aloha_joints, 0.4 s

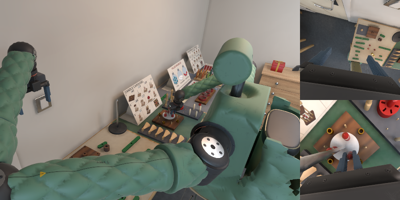R joints 56 91 -89 121 -130 57 -103, 535 -608 93, 26 -20 -94, -52 -85 3, 17. L joints 110 58 -91 102 104 -103 45, 741 363 575, 0 0 -100, 0 -100 0, 110. Torso joints 769. Base. Camera -8 764 1051, 42 -75 -50, -85 -52 6
[1.918, 1.019, -1.589, 1.787, 1.807, -1.798, 0.793, 1.00, 0.978, 1.580, -1.559, 2.104, -2.275, 0.996, -1.795, 0.15, 0.769, 0.000, 0.000, 0.000]

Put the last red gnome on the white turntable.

[1.918, 1.019, -1.589, 1.786, 1.807, -1.798, 0.793, 1.00, 0.977, 1.580, -1.559, 2.102, -2.273, 0.994, -1.797, 0.28, 0.769, 0.000, 0.000, 0.000]
